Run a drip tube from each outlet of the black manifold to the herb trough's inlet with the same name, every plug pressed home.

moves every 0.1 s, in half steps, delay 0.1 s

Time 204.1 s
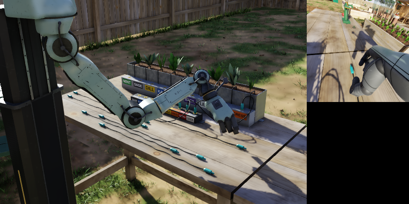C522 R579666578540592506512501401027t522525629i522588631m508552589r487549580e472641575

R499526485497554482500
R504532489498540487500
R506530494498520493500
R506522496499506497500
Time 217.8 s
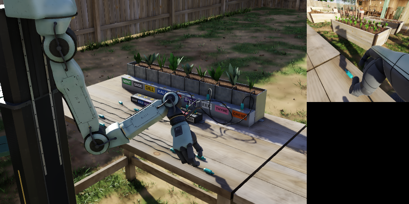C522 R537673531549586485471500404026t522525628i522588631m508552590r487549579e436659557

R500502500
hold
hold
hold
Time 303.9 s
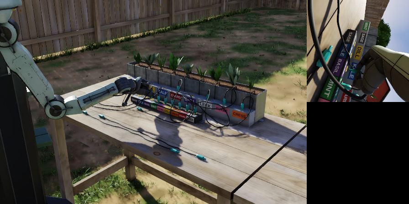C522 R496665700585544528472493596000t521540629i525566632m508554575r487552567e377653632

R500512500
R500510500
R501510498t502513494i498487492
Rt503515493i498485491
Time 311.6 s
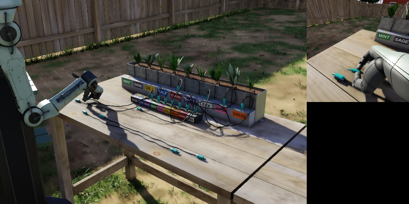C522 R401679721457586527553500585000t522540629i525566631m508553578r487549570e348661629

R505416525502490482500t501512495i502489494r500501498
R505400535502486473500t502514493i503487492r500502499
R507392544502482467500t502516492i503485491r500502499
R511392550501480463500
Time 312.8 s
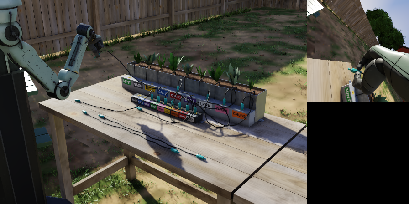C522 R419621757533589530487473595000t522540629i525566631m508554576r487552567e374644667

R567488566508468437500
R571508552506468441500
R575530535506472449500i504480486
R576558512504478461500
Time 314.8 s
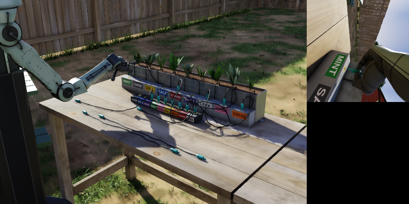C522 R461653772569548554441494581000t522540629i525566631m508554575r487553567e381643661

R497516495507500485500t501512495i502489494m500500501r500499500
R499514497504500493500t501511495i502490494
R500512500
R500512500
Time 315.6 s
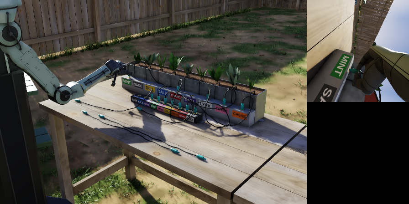C522 R461657772573540556441496580000t522540629i525566631m508554576r487552567e378646659

Rt502518491i502483489
Rt503520489i500480486
Rt504519490i502481487
Rt504515493i503485491m500501499r500501499
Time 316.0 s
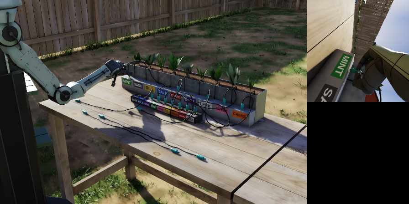C522 R461657772573540556441496581000t521541629i525566632m508554576r487552567e378646659

R500508500501500503500t503513493i502486491
R503516499502500507500t503512494i503487492
R503526499502500507500t503515492i502485490m500500501r500499501
R503534497t504517491i499481487
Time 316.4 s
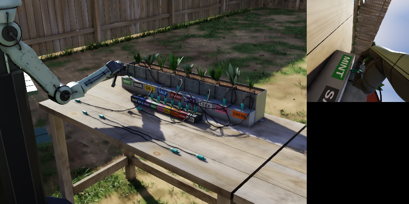C522 R461658772571542556441493580000t521541629i531567632m508555575r487553566e378646659

R503538497t505520489i498479485
R503536499t506522488i502477484
R500530500t506524486i505475482
Rt506525485i506474481
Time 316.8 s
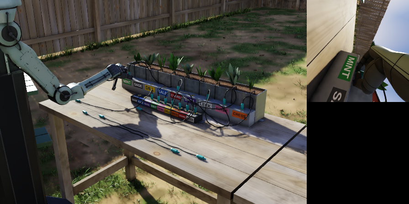C522 R461663772572541556441492581000t520542628i525567632m508555576r487552567e378646658

Rt506525485
hold
hold
R497512501t505521488i505479485
R497504501t502508496i502491495
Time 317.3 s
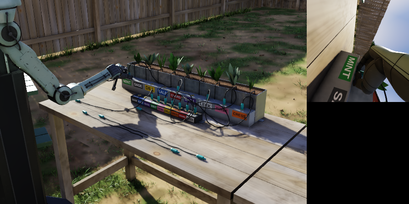C522 R461663772572541556441492581000t520542628i524567632m508555576r487552567e378646658

R497502501t500499500i500501500
R497496501497498501500
R503474503487494500500t500499500
R513452504481492500500t500499500i500501500
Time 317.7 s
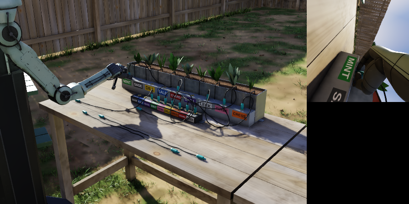C522 R461662772570544556440494580002t520540629i524568632m508555576r487552567e378646658

R511462504485496501500t500497500i500503500
R506484500t500493501i499508499m500499503r500499503
Rt501495500i499509499m500499507r500497507
Rt501498500i499505499m500500507r500497508
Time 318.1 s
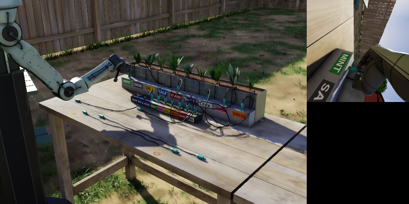C522 R463656772569549554438500578010t520535629i524574631m508554578r487551569e382642662

Rt501502499i500496499m500499511r500498509
Rt501505500r500500506
Ri501495500
Rt501504500i501495500
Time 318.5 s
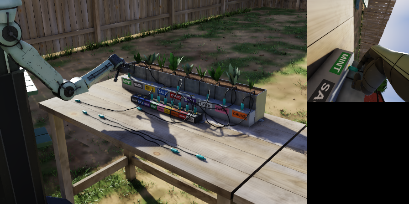C522 R463656772569549554438500578006t522537629i524573630m508552589r487548579e382642662

Ri500495500
Rt500502500i500495500
Rt500503500i500500499
R500500500t500504500i500501500
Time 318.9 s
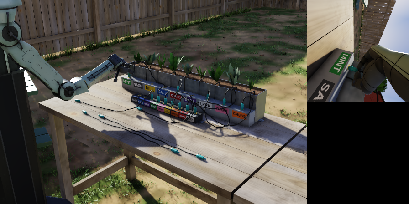C522 R462656772569549554438500578000t522541629i524568631m508552590r487549580e382642662

Rt500504500i500501500
Rt500504500
Rt500503498i500496498m500500499
Rt501509495i502490495m500500496r500500497
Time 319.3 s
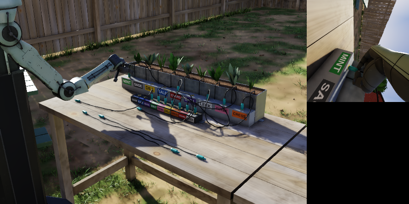C522 R463656772569549554438500579000t522545629i524569631m508553590r487549580e382642662

Rt502512493i503488493r500500496
R500502500i502488494m500500496
R498508499m500500496r500500497
R498518499t502515492i502486492m500500496r500500497
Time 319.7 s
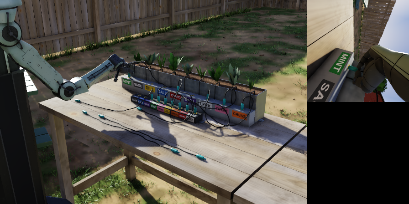C522 R463656772569548554438500579000t522545628i525567630m508553585r487549576e382642662

R498528499t503517490i504483490m500500496r500500497
R499542497t504520488i504481488m500500496r500501497
R501552498t505522487i504479487m500500496r500501497
R499562497t506524485i505477485m500500497r500501497
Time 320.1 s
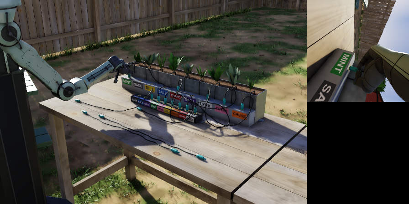C522 R463657773569547555438500579000t520546628i525567630m508553580r487549572e382642662

R499572497m500501497r500501497
R499572497
Rm500501498r500501498
R499570497
hold
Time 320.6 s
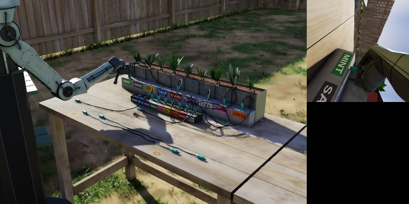C522 R463658773569547555439498579000t518547627i525567629m508554576r487551568e382642662

R499564497t508523487i505477486r500501500
R498534499t507514492i503486491m500499503r500500503
R497506501t506497501i500503499m500498509r500497507
R496502501t504485500i498516501m500499508r500499508
R494502500t503481502i497518501m500499509r500499507
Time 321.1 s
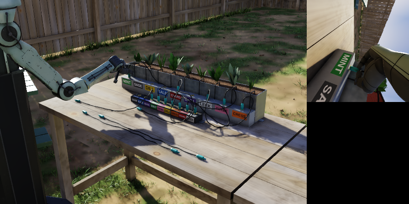C522 R463658773568549554438499579000t519546627i525568629m508553579r487550571e383642662

R492498498t502483502i498515502m499500507r500499506
R493494496t500492501i499505500
R487494489t500499500
R478490483i500499500
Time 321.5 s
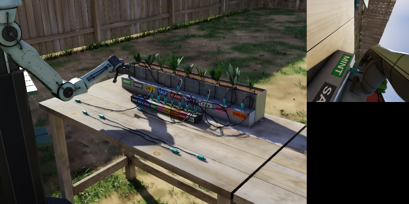C522 R461658772569549554438500578024t523526629i522586630m508552589r487548579e381643662

R465476472
R451464463501500503500
R436458463501504515500
R423460465499508529500
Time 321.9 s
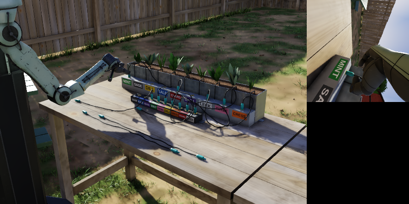C522 R454652766568549554438500578022t522527629i522585630m507552590r487548580e376648657

R413474470498512546500
R409490477496514558500
R408498479495518561500
R408502479494520563500
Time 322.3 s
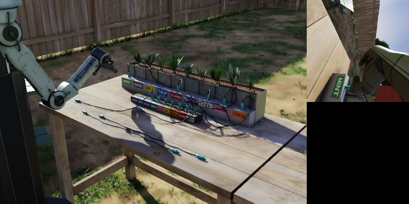C522 R434647759554569548448482583022t522527629i522585630m507552590r487548580e370651654

R407504481492522563500
R406504480491524562500
R406504480491528562500
R404506480489528561500
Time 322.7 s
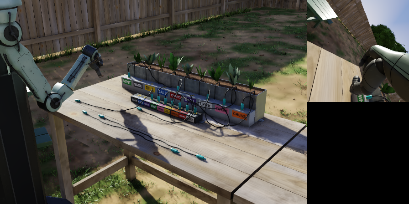C522 R412649754523590537476468592022t522527629i522585630m507552590r487548580e364654652

R406508478487530561500
R406510478485532558500
R406508478484534558500
R407508476484536556500
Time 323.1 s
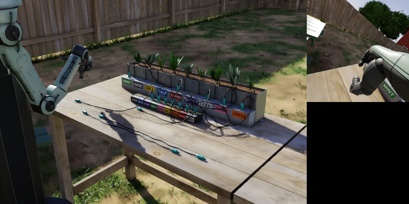C522 R389651749488595527512474596022t522527629i522585630m507552590r487548580e357656648

R409510477485536552500
R428508483487530542500
R453504489491520529500
R477502495496510513500
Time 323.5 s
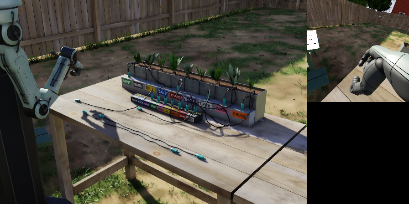C522 R369652744459588524543495590022t522527629i522585630m507552590r487548580e350659642

hold
hold
hold
B507500500
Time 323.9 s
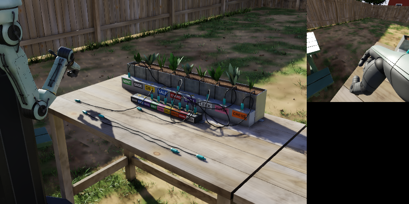C522 R366652743455586525548500588022t522527629i522585630m507552590r487548580e349659641

B519500500
B532500500
B541500500
B547500499
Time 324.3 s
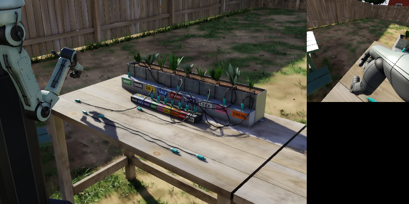C522 R373653736455586524548500588022t522527629i522585630m507552590r487548580e354659636

B549500499
B546500499
B539500500
B528500500
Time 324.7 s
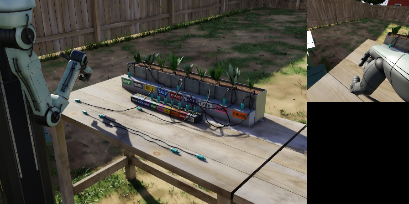C522 R389652721455586525548500588022t522527629i522585630m507552590r487548580e369659621

B514500500
hold
hold
hold
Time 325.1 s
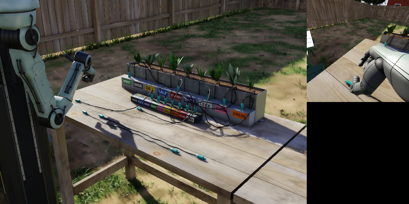C522 R392652717455586525548500588022t522527629i522585630m507552590r487548580e375659616

hold
R503502497
R501520498
R500542500
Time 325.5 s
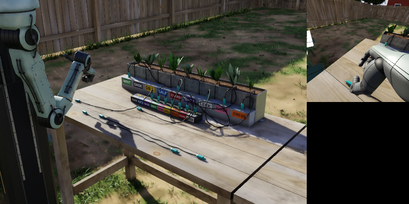C522 R392653717455586525548500588022t522527629i522585630m507552590r487548580e375659616

R503568499
R504582495
R504572495
R503552497502502501500
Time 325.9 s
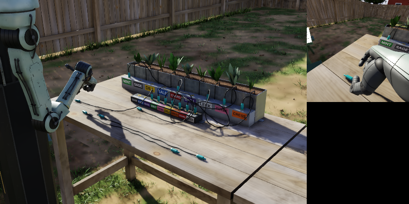C522 R393668717455586524547500588022t522527629i522585630m507552590r487548580e371661609

R501528498
R501508498500500500500
R500500500
hold
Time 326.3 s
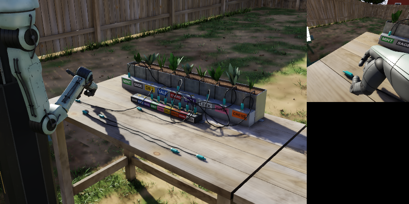C522 R393673717455586525548500588022t522527629i522585630m507552590r487548580e369661605

hold
hold
R500498500
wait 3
R477530512t500503500i501496500
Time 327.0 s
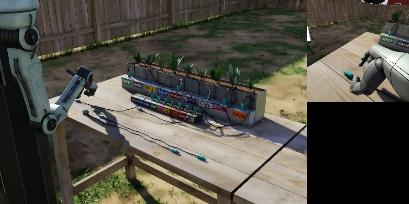C522 R393673717455586525548500588022t522527629i522585630m507552590r487548580e369661605

R459556523500502500500t500504500i501495500
R465552518t500504500i501495500
R480534510t500503500i500495500
R492518504i500495500
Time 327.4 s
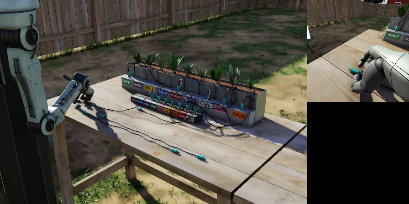C522 R387683720455586525548500588016t523531629i523580630m507552590r487548580e367661603

R497510501t499502500i500495500
Rt499503500i500495500
Rt499504500i500495500
R500504500t499504500i500495500
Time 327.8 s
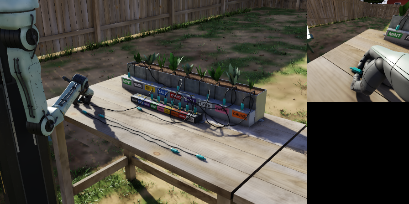C522 R386684721455586525549500587011t523533628i524575631m507552590r487548580e367661603

Rt499504500i500495500
R500502500t499504500i500495500
Ri501495500
R500500500t500503501i501495500
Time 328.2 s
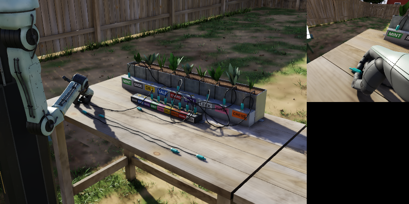C522 R386684721455586525549500587004t523538628i524569631m507552590r487548580e367662603

Rt500501500i501498499
R500502500t501505497i501495496m500500497r500501497
Rt501509495i502491494m501500496r500500496
Rt501506497i501494496
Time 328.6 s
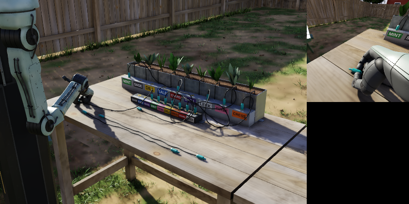C522 R386684721455586525549500587001t523539628i525567630m508552588r487549578e367662603

Rt500504499i500496498m500500496r500500497
Rm500500496r500500497
Rm500500496r500500497
R500496500t501506497i501493496m500500496r500501497
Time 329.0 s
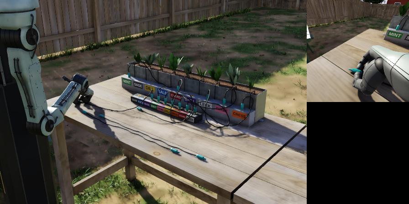C522 R386684721455586525549500587001t522540628i525567630m508552583r487548574e367662603

R500490500t501507497m500500496r500501497
R500478500t502510497i502490496m500500496r500501497
R503466497503500499500m500501497r500501497
R513446492507496498500m500501498
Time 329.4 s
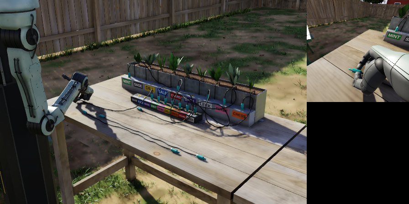C522 R386681721455586526549499587000t522540628i525566631m508552578r487550570e367661603

R524428485510492495500m500501498r500501498
R536412478518486489500t502511495i502489493m500501499r500502499
R547404471523484486500t502513494i502487492
R557406466522484484500t502515493i502485491
